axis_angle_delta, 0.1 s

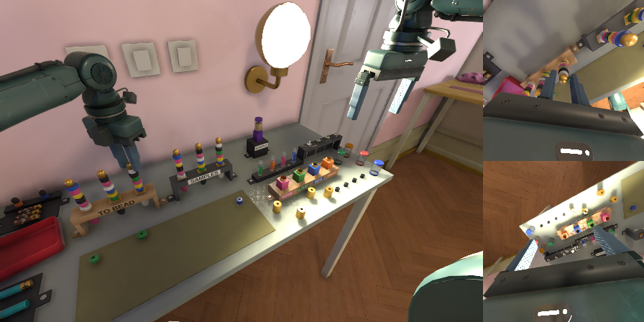R 439 -445 1032, 0 0 -100, 0 100 0, 110. L 562 116 916, 0 -1 -100, -57 -82 0, 27. Base. Camera 113 -26 1209, 77 -24 -59, -30 -96 0

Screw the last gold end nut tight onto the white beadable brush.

left position: 0.0 0.0 0.5; rotation: -0.02 -0.02 1.00 1.0
base: 0.0 0.0 0.0
